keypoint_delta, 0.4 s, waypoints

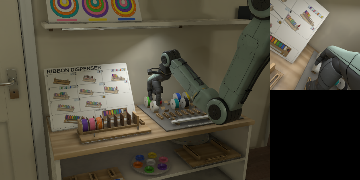R 97 441 1337, -1 100 0, -35 0 94, 42, tips 20 14 149, 20 98 150, 8 52 90, -13 48 80. Base. Camera 542, 0 28 96, 100 0 0

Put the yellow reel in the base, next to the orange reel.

R594504609502501497499500506t500500500i500500500m500500500r500500499 B500500500
